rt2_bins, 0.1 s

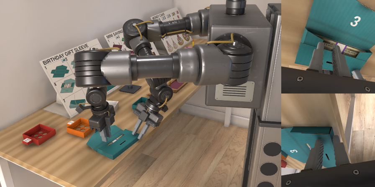R 393 47 29, 45 20 -87, -85 41 -34, 20. L 504 119 53, -4 -15 -99, -26 -95 15, 17. Base. Camera 147 1102 736, 19 -88 -43, -98 -19 -4

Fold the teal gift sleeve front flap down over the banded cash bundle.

0 128 128 128 128 128 128 209 136 120 131 131 128 159 227 128 128 128
